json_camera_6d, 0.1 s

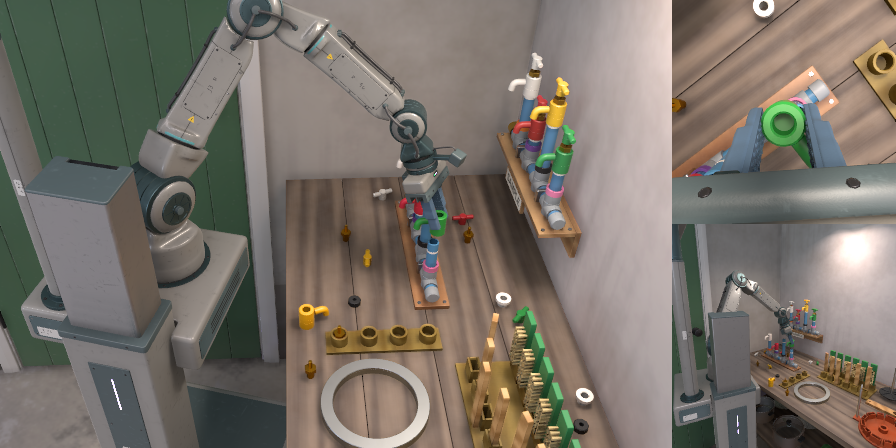R 211 -11 1482, 32 83 46, -49 56 -67, 31. Base. Camera 1898, 1 -76 -64
{"arm": {"position": [0.211, -0.011, 1.482], "rotation": [0.813, 0.006, -0.582, -0.486, 0.558, -0.673], "gripper": 0.031}, "base": [0.000, 0.000, 0.000]}

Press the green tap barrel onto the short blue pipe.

{"arm": {"position": [0.207, -0.001, 1.482], "rotation": [0.814, 0.005, -0.581, -0.484, 0.559, -0.674], "gripper": 0.001}, "base": [0.000, 0.000, 0.000]}
